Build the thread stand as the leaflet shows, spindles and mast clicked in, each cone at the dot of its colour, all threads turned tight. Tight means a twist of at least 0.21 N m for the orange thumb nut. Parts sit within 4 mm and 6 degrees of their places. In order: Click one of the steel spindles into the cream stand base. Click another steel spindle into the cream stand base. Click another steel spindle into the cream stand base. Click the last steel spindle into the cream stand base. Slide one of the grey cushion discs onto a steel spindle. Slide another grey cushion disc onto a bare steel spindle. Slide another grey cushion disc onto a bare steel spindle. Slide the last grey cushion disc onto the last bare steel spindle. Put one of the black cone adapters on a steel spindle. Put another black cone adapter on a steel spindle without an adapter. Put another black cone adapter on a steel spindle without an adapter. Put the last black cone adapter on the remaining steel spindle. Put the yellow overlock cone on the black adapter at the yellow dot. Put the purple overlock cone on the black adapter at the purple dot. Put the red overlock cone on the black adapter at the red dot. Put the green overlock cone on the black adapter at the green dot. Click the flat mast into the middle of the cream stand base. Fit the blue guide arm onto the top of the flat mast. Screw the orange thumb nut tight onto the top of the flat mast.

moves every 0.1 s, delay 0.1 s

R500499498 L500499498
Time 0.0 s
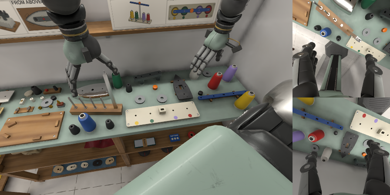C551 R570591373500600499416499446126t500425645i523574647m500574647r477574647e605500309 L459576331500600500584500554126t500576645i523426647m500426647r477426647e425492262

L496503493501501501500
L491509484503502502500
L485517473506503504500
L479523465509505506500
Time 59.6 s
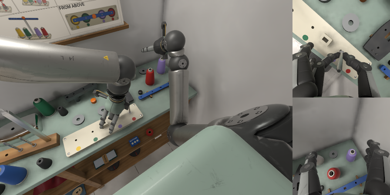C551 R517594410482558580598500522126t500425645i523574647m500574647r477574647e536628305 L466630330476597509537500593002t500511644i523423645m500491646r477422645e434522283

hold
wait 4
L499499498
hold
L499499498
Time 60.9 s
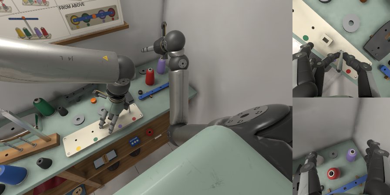C551 R517594410482558580598500522126t500425645i523574647m500574647r477574647e536628305 L466630330476597509536501593002t500511644i523423645m500491646r477422645e434522283

L500502498498500502500
L500502498497500502500
L500501499
L500501499499500501500
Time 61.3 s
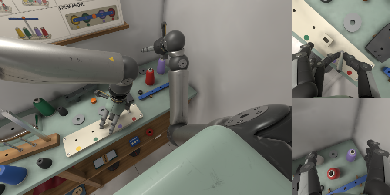C551 R517594410482558580598500522126t500425645i523574647m500574647r477574647e536628305 L466632330474596505536505593002t500511644i523423645m500491646r477422645e437524284

L500501499
hold
L500500498
hold
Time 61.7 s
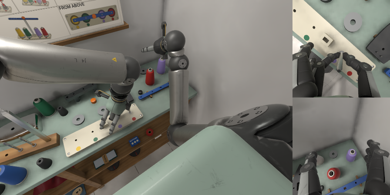C551 R517594410482558580598500522126t500425645i523574647m500574647r477574647e536628305 L466632330473596504536506593002t500511644i523423645m500491646r477422645e439524285

hold
hold
L500500499t500483492i500498500m500527485r500499500
L500502499t500478488m500533479
L501504499t500480490i500500501m500530482r500501500
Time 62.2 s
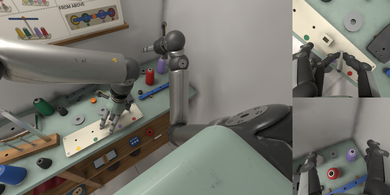C551 R517594410482558580598500522126t500425645i523574647m500574647r477574647e536628305 L466633330473596504536506593001t500511644i523422645m500492646r477422645e439524285

L501505499t500486494i500503501m500521489r500502501
L500505499t500491496i500502501m500515493r500502501
L499504498
L499504498
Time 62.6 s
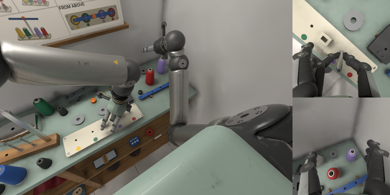C551 R517594410482558580598500522126t500425645i523574647m500574647r477574647e536628305 L467635330473596504536506593001t500511644i523423646m500492646r477423645e439526285

L500504498
L500504499
L500504499
L500505499
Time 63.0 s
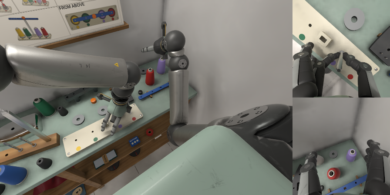C551 R517594410482558580598500522126t500425645i523574647m500574647r477574647e536628305 L466637330473596504536506593001t500511644i523423646m500492646r477423646e439527286

L500505499
L499506498t500488495i500500499m500520490r500499499
L499508499t500486494m500523488
L499510499t500484492m500526485
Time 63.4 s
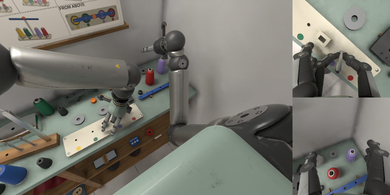C551 R517594410482558580598500522126t500425645i523574647m500574647r477574647e535628305 L466638330473596504536506593001t500510644i523423646m500492646r477423646e439528287

L499511499t500481491m500529483
L499500499t500480489i500499500m500532480
Lt500479488m500534479
hold
